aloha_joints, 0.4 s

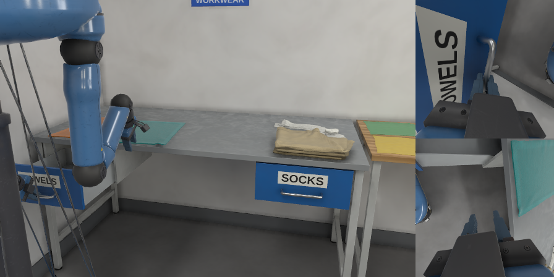R joints -5 -10 135 6 -95 -85, 446 -163 839, 49 14 -86, 87 0 50, 38. L joints -14 -43 109 -26 -23 -55, 291 205 631, 71 1 -70, -70 -1 -71, 12. Torso joints 577. Base. Camera -899 -855 1319, 92 25 -30, 26 -97 0
[-0.240, -0.756, 1.905, -0.460, -0.409, -0.966, 0.12, -0.086, -0.171, 2.358, 0.099, -1.654, -1.491, 0.41, 0.577, 0.000, 0.000, 0.000]

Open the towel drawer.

[-0.313, -0.792, 1.914, -0.579, -0.425, -0.806, 0.00, -0.087, -0.173, 2.361, 0.098, -1.653, -1.491, 0.41, 0.577, 0.000, 0.000, 0.000]
